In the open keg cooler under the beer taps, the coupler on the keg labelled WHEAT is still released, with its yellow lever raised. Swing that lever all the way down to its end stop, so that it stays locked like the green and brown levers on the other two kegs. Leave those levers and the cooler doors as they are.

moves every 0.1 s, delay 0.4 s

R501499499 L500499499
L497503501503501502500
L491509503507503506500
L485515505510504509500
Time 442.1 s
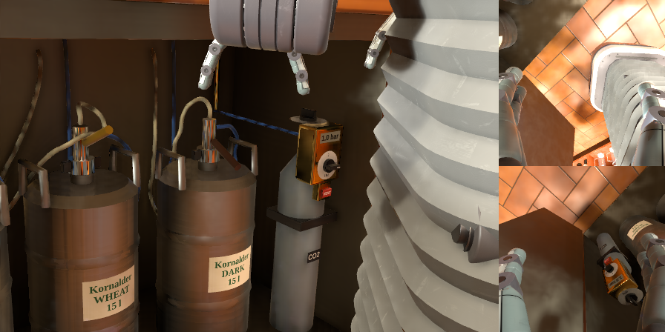C516 R575520510500600500400500507126t500425646i512574647m488574647e648483452 L502526460500600500600500493126t500575645i512426647m488426647e505495369

L480519508512505511500
L479521510513505512500
L478522512514505513500
L477523513514506513500e485486486
L476523514514507513500e486489490
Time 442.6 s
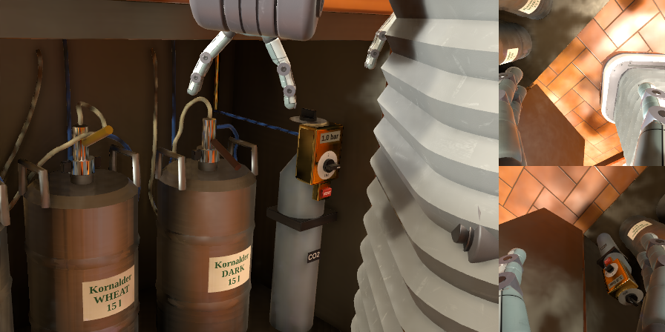C516 R575520510500600500400500507126t500425646i512574647m488574647e648483452 L498530462492599508599509490126t500575645i512426647m488426647e501491364

L475522516513507514500e490494495
L474523518512506514500e493498501
L473522521512506514500e495502506
L472522522511507515500e496506510
L469523525510508515500e496510515
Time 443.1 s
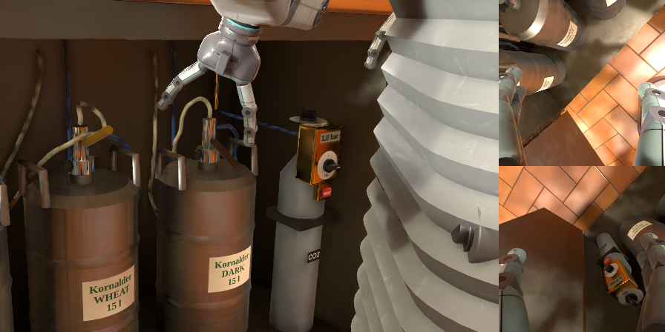C516 R575520510500600500400500507126t500425646i512574647m488574647e648483452 L483544470469589535591538484126t500575645i512426647m488426647e494484356

L467522530509508516500e496513522
L466520532507507516500e495515528
L465518534505507516500e493515533
L465515535503507514500e490514536
L464512537500506514500e487512541
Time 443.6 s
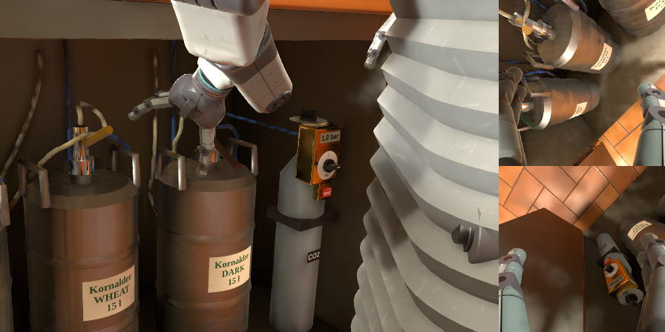C516 R575520510500600500400500507126t500425646i512574647m488574647e648483452 L466557483453569555574564482126t500575645i512426647m488426647e491486360

L464509539497505514500e485510544
L466506539495505513500
L470503534494503511500
L474499529493502509500
R501498499 L485498516495501505500
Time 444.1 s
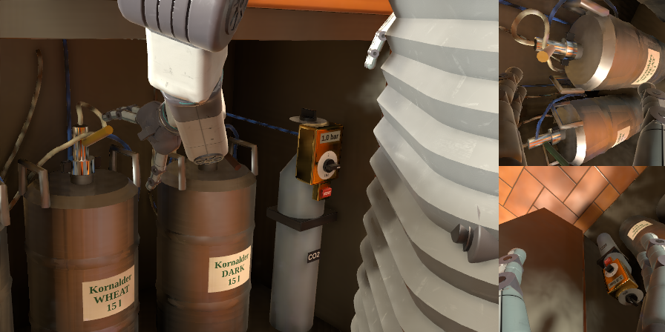C516 R575520510500600500400500507126t500425646i512574647m488574647e648483452 L448565500444553563553582478126t500575645i512426647m488426647e486494378

L494497506498500502500
hold
hold
hold
hold
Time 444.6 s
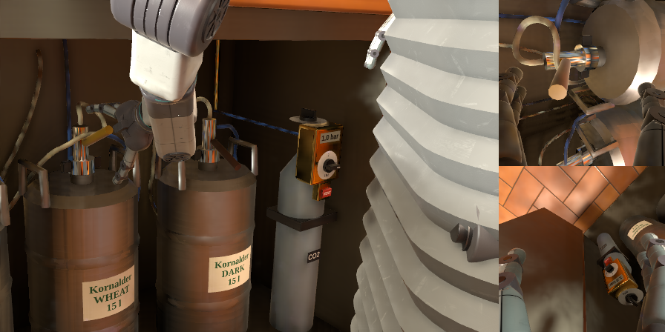C516 R575520510500600500400500507126t500425646i512574647m488574647e648483452 L432568517438549561535587466126t500575645i512426647m488426647e480497397

hold
L501497499
hold
L501497499
hold
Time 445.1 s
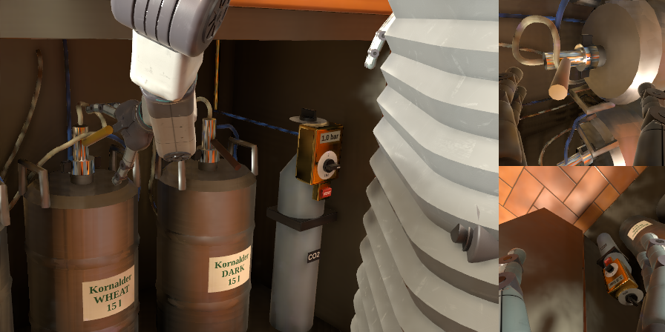C516 R575520510500600500400500507126t500425646i512574647m488574647e648483452 L432567517438549561536587466126t500575645i512426647m488426647e480497397

hold
L508508496
L514518492
L513520491
L509517492499501499500
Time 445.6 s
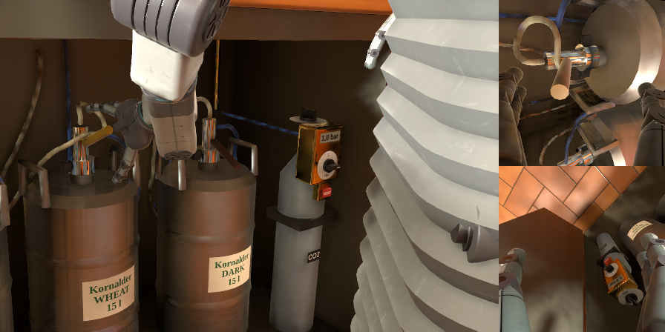C516 R575520510500600500400500507126t500425646i512574647m488574647e648483452 L432567517438549561536587466126t500575645i512426647m488426647e480497397

L508516491497501498500
L510517490496500496500
L510521491495500495500m500502501
L508522492495500495500
L505523494494500495500
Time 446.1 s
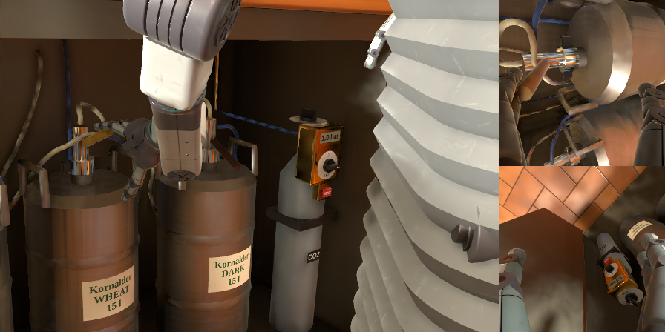C516 R575520510500600500400500507126t500425646i512574647m488574647e648483452 L438576513438550561536586465126t500575645i512426646m488425646e483498398

L502522497494500495500m500505502
L501519500495500495500
L499515501496500496500i500502501m500506502
L499512501m500506502
L499509501m500506503
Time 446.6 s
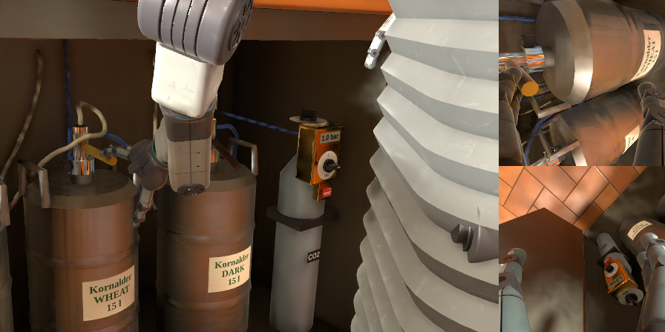C516 R575520510500600500400500507126t500425646i512574647m488574647e648483452 L441587510443560556543580458126t500575645i512425646m488423645e486499400

L500505501m500506502
Li500503501m500508503
Lm500510504
Li500505502m500511504
L501499499m500512505
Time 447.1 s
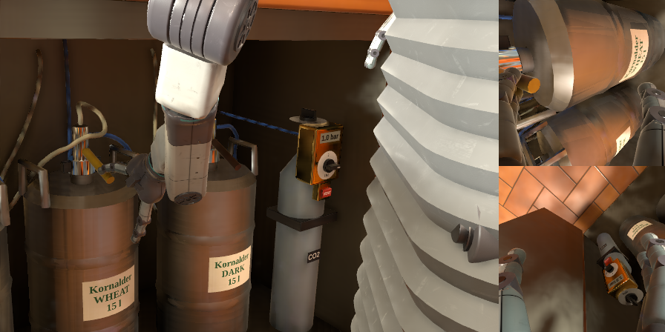C516 R575520510500600500400500507126t500425646i512574647m488574647e648483452 L441596510446565553547576454126t500575645i512424646m488422645e487500406

L508493492i500506502m500513505e498499488
L517486483499500500500
L525481475500500501500i500501500m500509503
L530479470501500501500i500498499m500498499
L533481467501500501500m500493498
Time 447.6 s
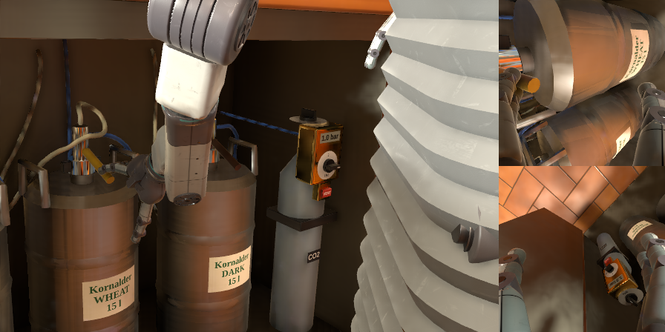C516 R575520510500600500400500507126t500425646i512574647m488574647e648483452 L441596510446565553547576455126t500575645i512425646m488424646e487500406

L533485467501499502500
L533487467502499502500i500499500m500495498
L533487468502500502500e509493469
L528488472e506493475
L522490478501500501500
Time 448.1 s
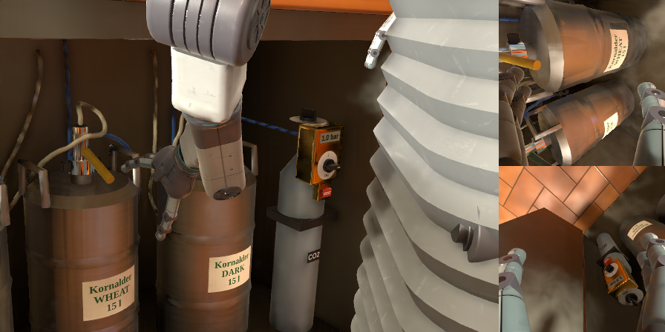C516 R575520510500600500400500507126t500425646i512574647m488574647e648483452 L457587495445565553546576455126t500575646i512427647m488429648e490498387

L512493488
hold
hold
hold
hold
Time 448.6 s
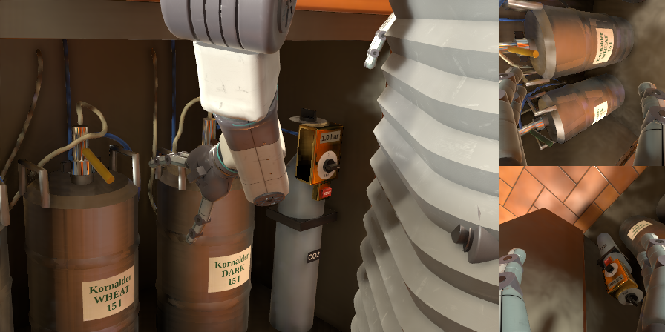C516 R575520510500600500400500507126t500425646i512574647m488574647e648483452 L472582482444562554545578457126t500575645i512426647m488426647e496495372

hold
hold
hold
hold
hold
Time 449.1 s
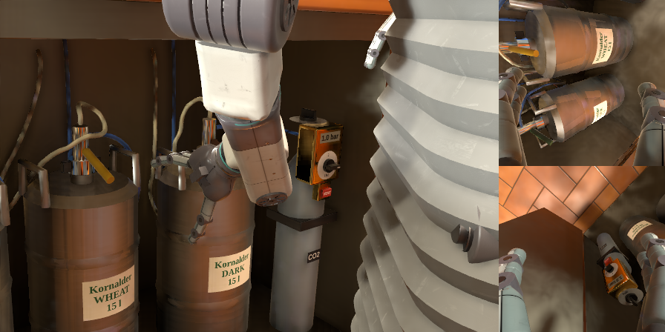C516 R575520510500600500400500507126t500425646i512574647m488574647e648483452 L472582481444562554545578457126t500575645i512426647m488426646e496494371

hold
hold
hold
hold
hold
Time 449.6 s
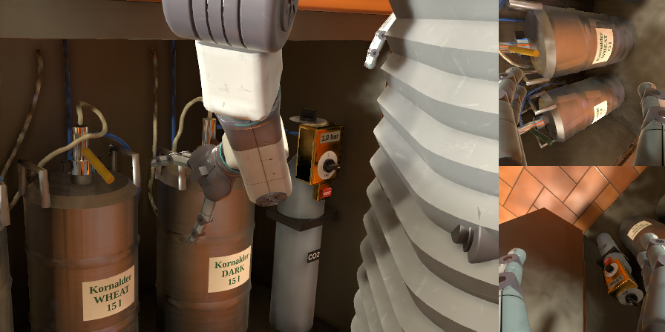C516 R575520510500600500400500507126t500425646i512574647m488574647e648483452 L472582481444562554545578457126t500575645i512426647m488426646e496494371

hold
hold
hold
hold
hold
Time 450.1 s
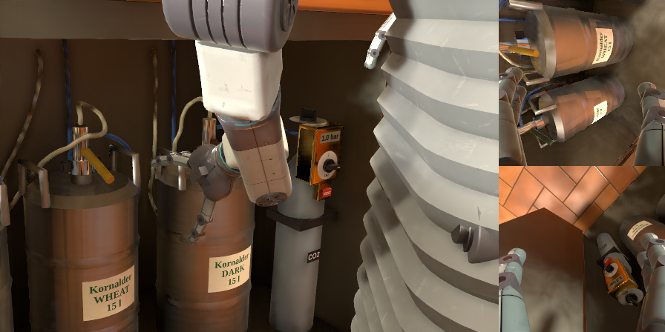C516 R575520510500600500400500507126t500425646i512574647m488574647e648483452 L472582481444562554545578457126t500575645i512426647m488426646e496494371

hold
